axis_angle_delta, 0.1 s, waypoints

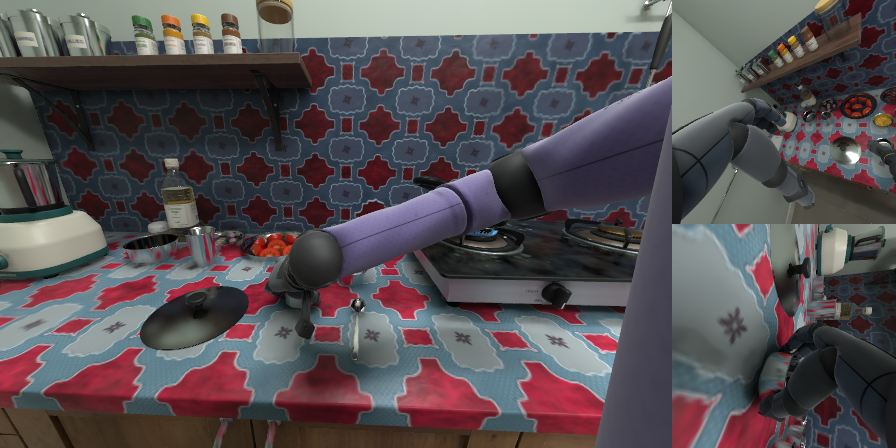R 566 -275 21, 28 -60 -75, 91 42 0, 59, tips 17 1 105, 26 76 106, 7 76 106. L 440 -68 652, 5 0 -100, -100 0 -5, 83, tips 17 11 104, 26 -92 107, 7 -92 107. Camera 226 -65 291, 70 -65 -30, -68 -73 0

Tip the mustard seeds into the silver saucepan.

right position: 0.0 0.1 0.1; gripper: 8.3; thumb: 0.0 -1.3 -0.2; index: 0.0 1.6 0.0; middle: 0.0 1.6 0.0
left position: 0.0 0.0 0.0; rotation: -0.11 0.99 0.08 0.5
